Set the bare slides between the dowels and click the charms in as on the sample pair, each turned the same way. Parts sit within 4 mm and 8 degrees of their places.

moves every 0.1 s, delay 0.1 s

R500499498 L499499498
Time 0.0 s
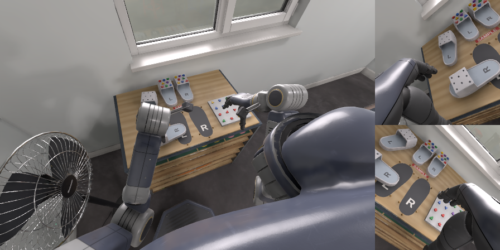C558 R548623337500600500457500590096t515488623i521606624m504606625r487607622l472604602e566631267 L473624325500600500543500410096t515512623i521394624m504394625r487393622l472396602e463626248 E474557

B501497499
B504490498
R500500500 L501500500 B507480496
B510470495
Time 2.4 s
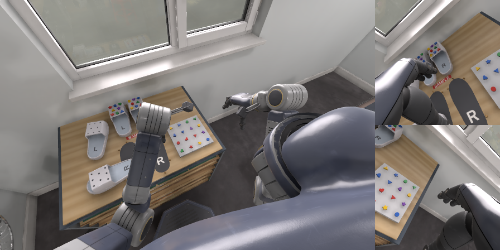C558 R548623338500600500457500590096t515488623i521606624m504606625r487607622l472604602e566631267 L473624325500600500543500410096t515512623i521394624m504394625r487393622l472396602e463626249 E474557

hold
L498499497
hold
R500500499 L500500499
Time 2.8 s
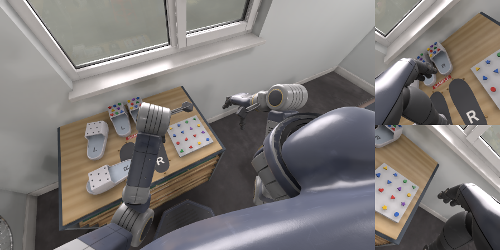C558 R548623338500600500457500590096t515488623i521606624m504606625r487607622l472604602e566631267 L473624325500600500543500410096t515512623i521394624m504394625r487393622l472396602e463626248 E474557

R500504499e501504500 L501504499e500504501
R500509499e501510500 L500509499e500510501
R500514498e501516501 L499515499e500516501
R499519498e499520500 L499519499e500520500
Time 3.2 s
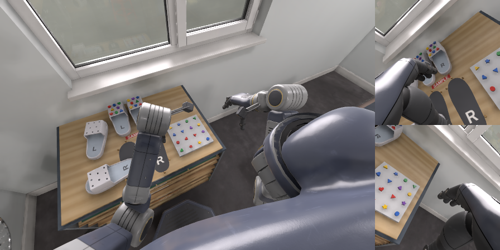C558 R548624338500600500457500590096t515488623i521606624m504606625r487607622l472604602e566630266 L473624325500600500543500410096t515512623i521394624m504394625r487393622l472396602e463625248 E474556

R499524499e495523498 L499524498e499522498
R499525499e494523497 L499525498e499522497
R499523498e496522497 L500523499e499522498
R500519498e501520500 L500519499e500520501
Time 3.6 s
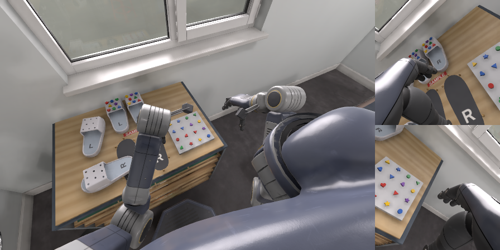C558 R548625338500600500457500590096t515488623i521606624m504606625r487607622l472604602e564630266 L473625325500600500543500410096t515512623i521394624m504394625r487393622l472396602e462626247 E474557

R500518499e502520501 L500519499e501520501
R500520499e501520501 L500519499e501520500
R499521499e499521500 L500520498e500521500
R499519498e501520501 L499519498e500520501
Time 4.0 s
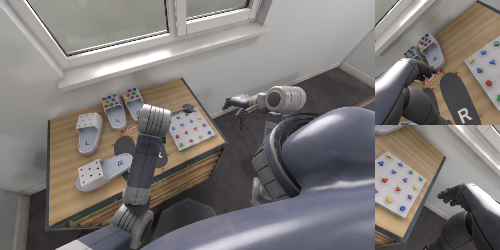C558 R548625338500600500457500590096t515488623i521606624m504606625r487607622l472604602e563630265 L473625325500600500543500410096t515512623i521394624m504394625r487393622l472396602e462625247 E474557

R499518498e502520501 L499519499e500520501
R500519499e501520500 L499520499e500520500
R500520499e500520500 L500520499e500520500
R500520499e500520500 L500519498e500520500
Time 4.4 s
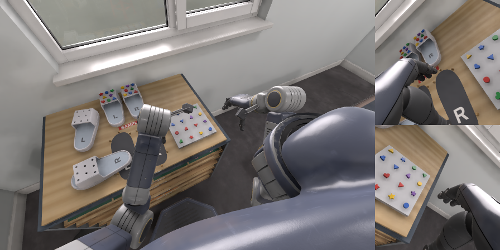C558 R548625338500600500457500590096t515488623i521606624m504606625r487607622l472604602e564630266 L473625325500600500543500410096t515512623i521394624m504394625r487393622l472396602e462626247 E474557

R499518498e502520501 L500518498e500520501
R499519498e501520501 L499520499e500520500
R500520499e500520500 L499520499e500520500
R500519499e501520500 L500519499e500520500
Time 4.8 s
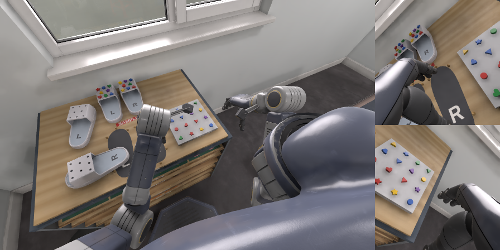C558 R548625338500600500457500590096t515488623i521606624m504606625r487607622l472604602e564630266 L473625325500600500543500410096t515512623i521394624m504394625r487393622l472396602e462626248 E474557

R500517499e503519502 L500517499e501519502
R499513499e508517505 L500513499e502518504
R499508499e508512504 L499508499e501512504
hold
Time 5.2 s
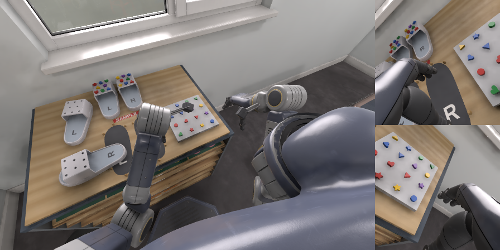C558 R548624338500600500457500590096t515488623i521606624m504606625r487607622l472604602e565630266 L473624325500600500543500410096t515512623i521394624m504394625r487393622l472396602e463625248 E474557

L499500498
hold
hold
hold
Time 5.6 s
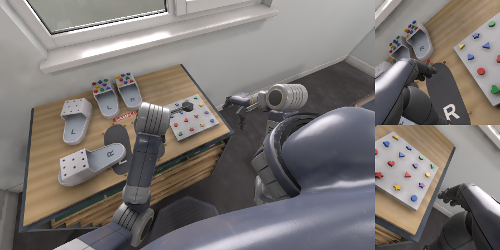C558 R548623338500600500457500590096t515488623i521606624m504606625r487607622l472604602e566631267 L473623325500600500543500410096t515512623i521394624m504394625r487393622l472396602e463626249 E474557

E504499
L500500499 E524496
E554491
E581486
E590484
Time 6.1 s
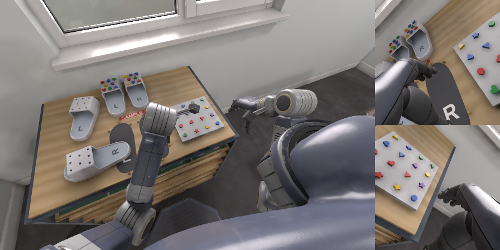C557 R557624333500600500465500594096t515488623i521606624m504606625r487607622l472604602e569631261 L481624327500600500535500406096t515512623i521394624m504394625r487393622l472396602e465626252 E479556

E577486
hold
hold
hold
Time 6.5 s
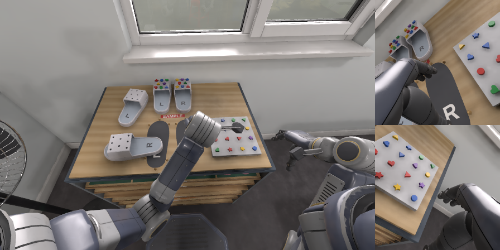C553 R588625308500600500497500600096t515488623i521606624m504606625r487607622l472604602e575632236 L514625327500600500502500400096t515512623i521394624m504394625r487393622l472396602e474628262 E498552

hold
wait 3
Li500499500
Lt500505498i500494497m500497498r500499500
Lt499512494i500487493m500490494r500494497l500497498
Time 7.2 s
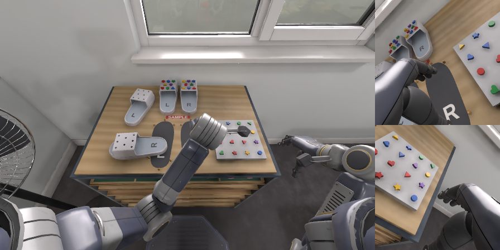C553 R590625306500600500500500600096t515488623i521606624m504606625r487607622l472604602e576632234 L517625326500600500500500400096t515512623i521394624m504394625r487393622l472396602e475628262 E500552

Lt499518489i500481488m500486491r500490494l500493495
Lt502520485i500480486m500480485r500481487l498485488
Lt499513490i500486488m500485489r500486489l498484485
Lt500506493i500492492m500490492
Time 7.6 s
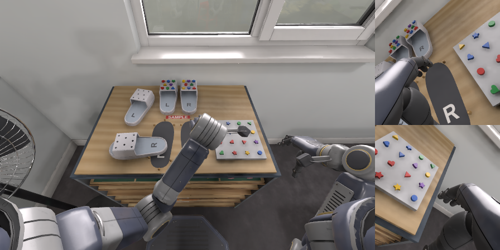C553 R590625306500600500500500600096t515488623i521606624m504606625r487607622l472604602e576632234 L517625326500600500500500400096t516532611i521375613m504376613r487379613l471386595e475628262 E500552

Lt499502497r500493494
hold
Ll499497496
L499499500
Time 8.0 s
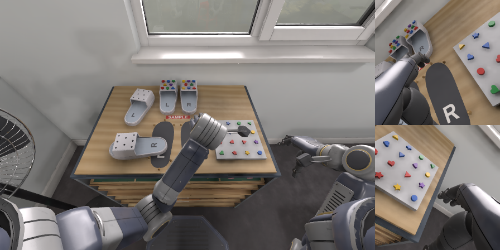C553 R590625306500600500500500600096t515488623i521606624m504606625r487607622l472604602e576632234 L517625326500600500500500400096t515536606i521370607m504370608r487370605l471380589e475628262 E500552

L498497502501500499500
L497494504501500498500l499497496
L496492507502500497500e497499508
L496490509502500497500e495498512
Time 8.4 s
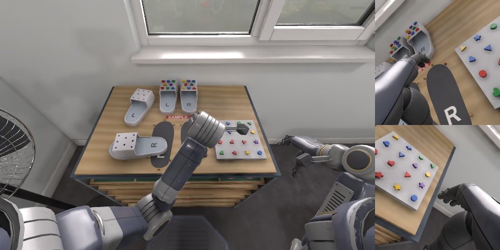C553 R590625306500600500500500600096t515488623i521606624m504606625r487607622l472604602e576632234 L516624328502600501500501400096t515536606i521370607m504370608r487369605l471379589e475627263 E500552

L494488511503499496500l499497496e494497513
L492485513503499496500e493497514
L490483515504500496500l499497496e492496516
L489482516505500495500l499497496e489496517
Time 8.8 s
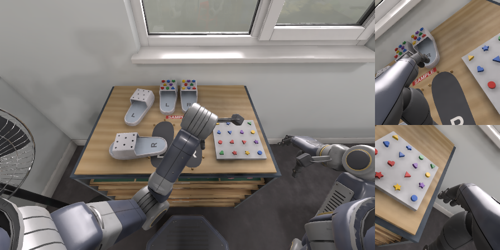C553 R590625306500600500500500600096t515488623i521606624m504606625r487607622l472604602e576632234 L514618334507600505501505400096t515536606i521370607m504370608r487369605l470379588e472626268 E500552

L487481517505500495500e486496518
L484480518505500496500l499497496e484495519
L481478518506500496500l499497496e481494520
L479478517506500496500e478494519
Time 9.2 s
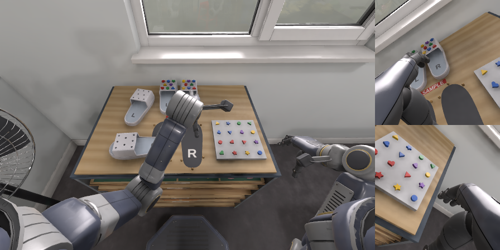C553 R590625306500600500500500600096t515488623i521606624m504606625r487607622l472604602e576632234 L509610342514598513501513401096t515536606i521370607m504370608r487369605l470378587e467624276 E500552

L477479516506500497500e474493519
L475481515506500498500e471493518
L472483513506500499500e468493516
L470484511506500500500e465492513
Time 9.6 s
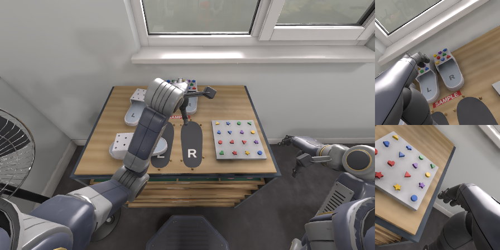C553 R590625306500600500500500600096t515488623i521606624m504606625r487607622l472604602e576632234 L499601350517596522502522402096t515536606i521370607m504370608r487369605l470377586e456621284 E500552

L469486508505500501500e462491510
L468490506503500502500e461490507
L466494504502500503500e459490504
L466497501501500503500e458490500
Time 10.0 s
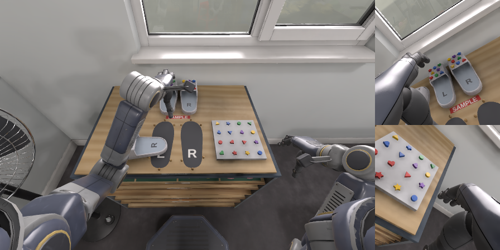C553 R590625306500600500500500600096t515488623i521606624m504606625r487607622l472604602e576632234 L485596354515595528501528404096t515536606i521370607m504370608r487369605l470377586e440618289 E500552

L466500498500500504500e458491496
L465504496499500504500e458490491
L465508493498500504500e459490487
L466509491497499504500e461489485
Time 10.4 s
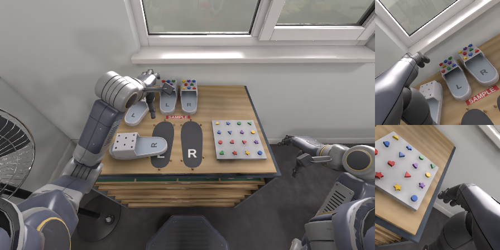C553 R590625306500600500500500600096t515488623i521606624m504606625r487607622l472604602e576632234 L470597353509596527499528404096t515536606i521370607m504370608r487369605l470377586e422613287 E500552

L467512489495498504500e464489483
L468513487494498503500e466489480
L470515485494499503500e469490478
L471515483494499503500e472490477
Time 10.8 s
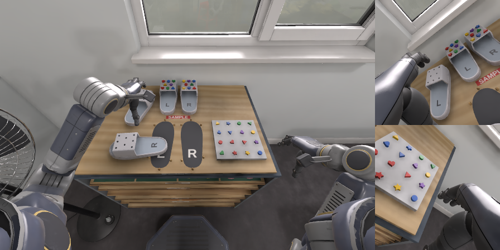C553 R590625306500600500500500600096t515488623i521606624m504606625r487607622l472604602e576632234 L456603348504598521500521402096t515536606i521370607m504370608r487369605l470377586e406609280 E500552

L474515482493498502500e476491477
L476515483493497501500e479491478
L479514483493498501500e482491479
L482513483493498501500e485492481
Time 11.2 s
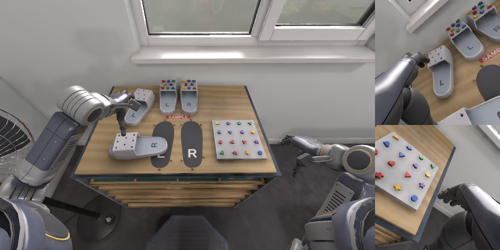C553 R590625306500600500500500600096t515488623i521606624m504606625r487607622l472604602e576632234 L445610341501599511502511401096t515536606i521370607m504370608r487369605l470377586e395605269 E500552

L485511484494498500500e488494482
L487510486495498500500e490495484
L490507489496498500500e492495488
L493505491497499500500e495496491
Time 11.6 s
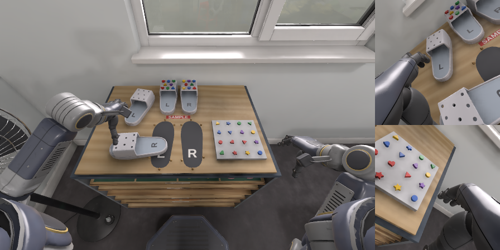C553 R590625306500600500500500600096t515488623i521606624m504606625r487607622l472604602e576632234 L439615334500600502505502400096t515536606i521370607m504370608r487369605l470377586e389603261 E500552

L495504493e498497494
L498502496499500500500
hold
hold
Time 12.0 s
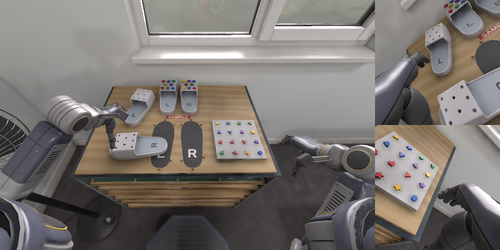C553 R590625306500600500500500600096t515488623i521606624m504606625r487607622l472604602e576632234 L437617332500600500506500400096t515536606i521370607m504370608r487369605l470377586e387602258 E500552

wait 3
L500499499
hold
L500499498
hold
L500499499
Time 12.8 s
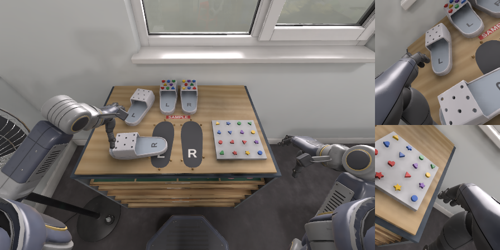C553 R590625306500600500500500600096t515488623i521606624m504606625r487607622l472604602e576632234 L437616332500600500506500400096t515536606i521370607m504370608r487369605l470377586e387601258 E500552

L500506499t500495505i500508506m500507506r500507506l502506506
L500523499t500488510i500513510m500512510r500513510
L500537499i500512510m500512510r500512510l501505506
L500542499t501491507i500504504m500505504r500506504l500502502e510518477
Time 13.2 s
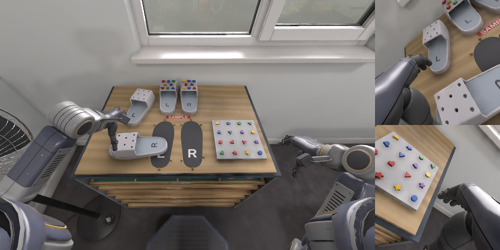C553 R590625306500600500500500600096t515488623i521606624m504606625r487607622l472604602e576632234 L437623332500600500506500400096t515529613i521379614m504378615r487378612l472385594e389604255 E500552

L501539499500499501500i500501500r500503502
L500533499t500492503i500508503m500505501
L500526499t500504497i500502501m500502501
L500520499t500502499
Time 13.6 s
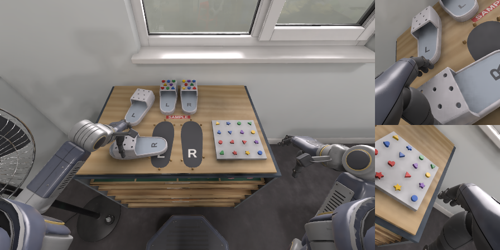C553 R590625306500600500500500600096t515488623i521606624m504606625r487607622l472604602e576632234 L437639332499600499507499400096t515520618i521385618m504383618r487383615l472385595e393611247 E500552

L500513499t500494502i500502501m500502501
L500506499t500501500i500499500m500500501
Lt500501500
hold
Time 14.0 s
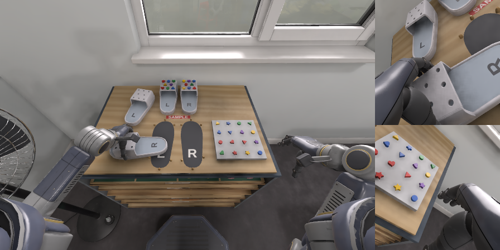C553 R590625306500600500500500600096t515488623i521606624m504606625r487607622l472604602e576632234 L437644332499600500507500400096t515520618i521385619m504384619r487383615l472386595e395614244 E500552

hold
Lt500493503i500507504m500507504r500507504l500506505
Lt500488506i500513507m500513506r500512506l500511508
Lm500513505r500512505l500511508
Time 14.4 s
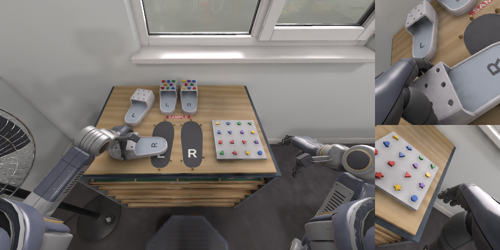C553 R590625306500600500500500600096t515488623i521606624m504606625r487607622l472604602e576632234 L437644332499600500507500400096t515520619i521387620m504387622r487386617l472388597e395614244 E500552

Lt500491504i500513504m500512502r500511503l500511507
Lt500499500i500501500m500511500r500511501l500509505
Lt500497501i500501500m500501500l500506503
Lt499488504i500500501m500501501r500501500l500499500
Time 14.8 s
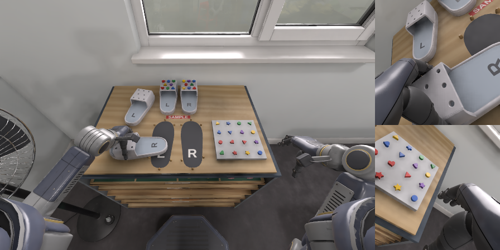C553 R590625306500600500500500600096t515488623i521606624m504606625r487607622l472604602e576632234 L437644332499600500507500400096t516517621i521395624m504399625r487400621l472401605e395614244 E500552

L500500499t499479506i500507503m500501501l501498499
Lt499473506i500512504m500505501r500502501l501500500
Lt500476505m500507501r501506501l500501501
L499498500t500478504i499515504l500502501
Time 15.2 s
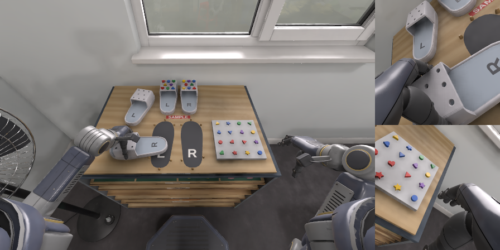C553 R590625306500600500500500600096t515488623i521606624m504606625r487607622l472604602e576632234 L437644332499600500507500400096t516513623i521392623m504398626r487398621l472399604e395614244 E500552

L499492499m500507500r501505501l500503501
L500484499
R500499498 L501475499
L500470499t497478504i500509502e491488515
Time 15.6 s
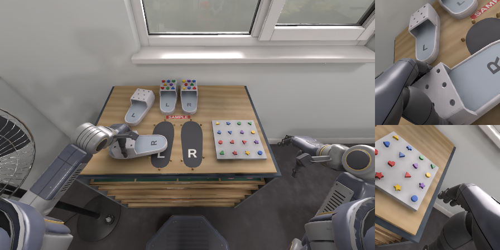C553 R590625306500600500500500600096t515488623i521606624m504606625r487607622l472604602e576632234 L437639332499600500507500400096t518512623i521397625m504400626r487400622l472402606e394613245 E500552

L500467499e489485517
L502467500500503500500e490485518
L508468502500508500500e490484520
L514472503500513500500t495479504e491484520
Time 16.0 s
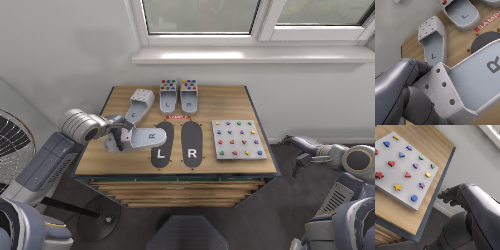C553 R590625306500600500500500600096t515488623i521606624m504606625r487607622l472604602e576632234 L438625332499600500503500400096t518512623i521397625m504399626r487400622l472402606e390607252 E500552

L520480505500516499500e495486520
L525487506500518499500
L527493507500518500500
L528498507501518500500
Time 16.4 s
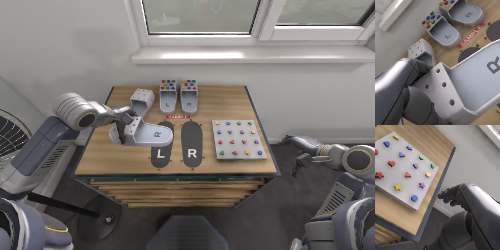C553 R590625306500600500500500600096t515488623i521606624m504606625r487607622l472604602e576632234 L447618335500600500479500402096t517512623i520397625m504399626r487400622l472402606e388601261 E500552

L528500507501518500500
L529499506500518499500
L529499507500518499500e506493521
L528499507500518500500t495478504i501508502m501506500e507492522
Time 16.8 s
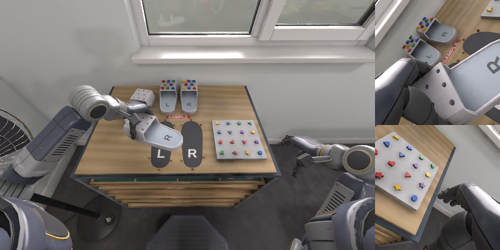C553 R590625305500600500500500600096t515488623i521606624m504606625r487607622l472604602e576632234 L459618338500600500453500412096t517512623i520397625m504399626r488400622l472402606e391599270 E500552

L528499507500517500500e509493522
L528499507500517499500e510494521
L528499507500518499500
L528499507501518499500
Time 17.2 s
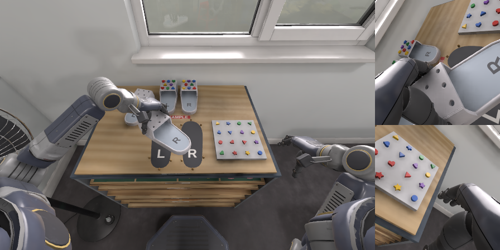C553 R590625305500600500500500600096t515488623i521606624m504606625r487607622l472604602e576632234 L472618341500600499431499428096t516512623i521397625m504399626r488400622l472402605e394596280 E500552

L528499507501518500500
L529499506500518500500
L529499506500518499500
L528499507500517499500
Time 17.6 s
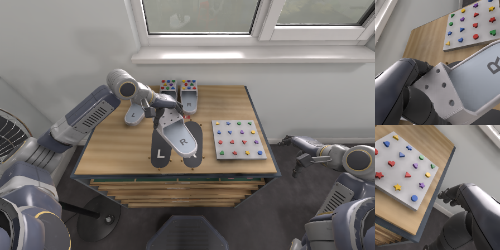C553 R590625305500600500500500600096t515488623i521606624m504606625r487607622l472604602e576632234 L484618345499600500414499449096t516512623i521397625m504399626r488400622l472402605e401593290 E500552

L528499507500517500500e521491522
L528500506500518500500e522490521
L527501507501518500500
L526505506501518499500
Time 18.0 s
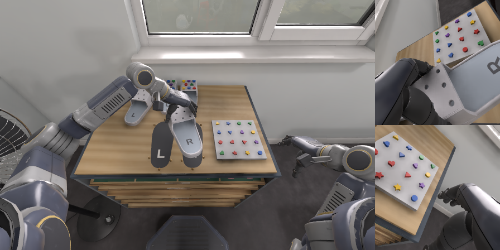C553 R590625305500600500500500600096t515488623i521606624m504606625r487607622l472604602e576632233 L497618348499600500403499474096t516512623i521397625m504399626r488400622l472401605e411590299 E500552

L523512505500518499500t497479504i501507502r500504500l499502501
L518521504500515500500
L510530502500509500500
L504533500e507513497
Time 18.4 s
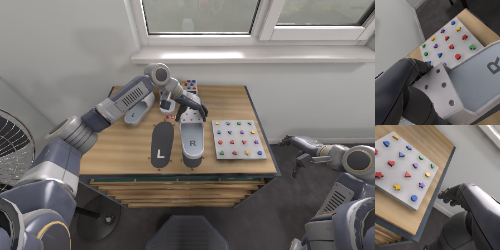C553 R590625305500600500500500600096t515488623i521606624m504606625r487607622l472604602e575632233 L506625350500600500400500498096t516512623i521397625m504399626r487400622l472402606e421590305 E500552

L501529499e502510496
L499519499e501508496
L499509499
hold
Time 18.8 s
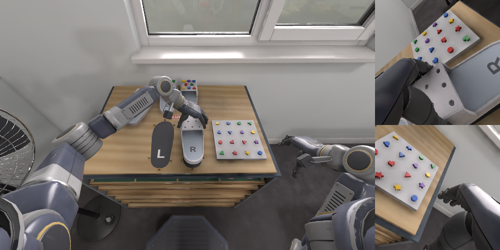C553 R590625305500600500500500600096t515488623i521606624m504606625r487607622l472604602e576632233 L507636351500600500400500499096t516512623i521397625m504399626r487400621l472402605e423594303 E500552

hold
L499498499
Lt498480504r500505501
hold
L498498499
hold
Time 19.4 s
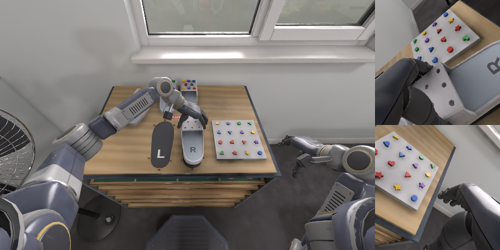C553 R590625305500600500500500600096t515488623i521606624m504606625r487607622l472604602e576632233 L507637351500600500400500499096t516512623i521397625m504399626r487400622l472402606e423595303 E500552

hold
hold
L501502499501502500500
L502505499503504499500
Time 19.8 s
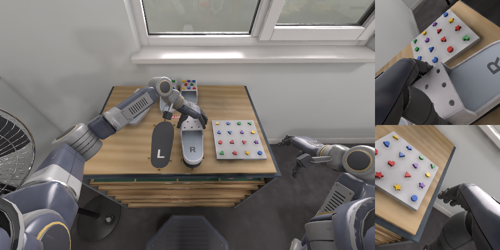C553 R590625305500600500500500600096t515488623i521606624m504606625r487607622l472604602e576632233 L506636351500600500400500500096t516512623i521397625m504399626r487400622l472402606e423595303 E500552

L502507499
L500509499
L499510499
L499509499
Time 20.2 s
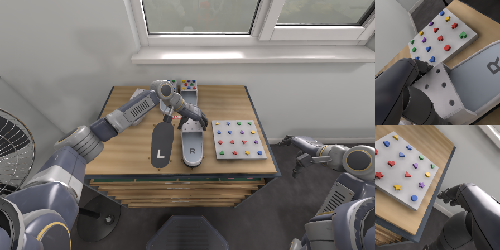C553 R590625305500600500500500600096t515488623i521606624m504606625r487607622l472604602e576632233 L507640351501600503400501503096t516512623i521397625m504399626r487400622l472402606e424597302 E500552

L500507499
L500506499
hold
hold
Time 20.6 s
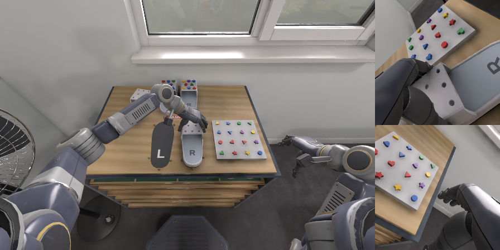C553 R590625305500600500500500600096t515488623i521606624m504606625r487607622l472604602e576632233 L507644351501600503400501503096t516512623i521397625m504399626r487400622l472402606e424598301 E500552

L499499499
hold
hold
Lt497481504m499506501l500503501
L500500499
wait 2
Lt497485504i500505502m500504500r500503500l500501500
Lt499495502i500502501m500501500r500501500
Lt500500499i500499500m500499500r500499500l500499500
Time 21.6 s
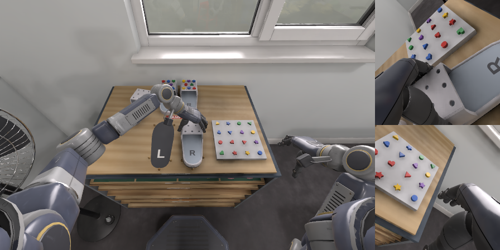C553 R590625305500600500500500600096t515488623i521606624m504606625r487607622l472604602e576632234 L507644351501600503400501503096t516515622i521395624m503400626r487401622l472402606e424599301 E500552

Lt500500499i500501500m500497500r500497500l500498499
L499501499t500501499i500499500m500496500r500496500l500496498
Lt499504498i500498499m500495499r500495500l500495497
Lt499508495i500486492m500487493r500486494l499485490
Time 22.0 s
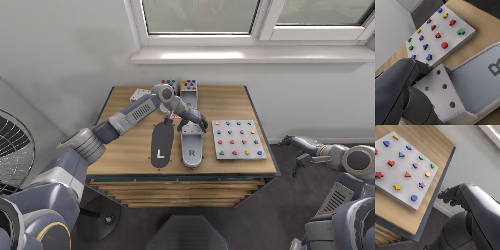C553 R590625305500600500500500600096t515488623i521606624m504606625r487607622l472604602e575632234 L507644351501600503400501503096t517517621i521394624m503397626r487397622l472402605e424599301 E500552

Lt497508495i500484490m500488493l500486491
L499500499t499503498i500483488r500489494l500489493
Li500495495m501496498
L500497499t502499501i500503501l499497497
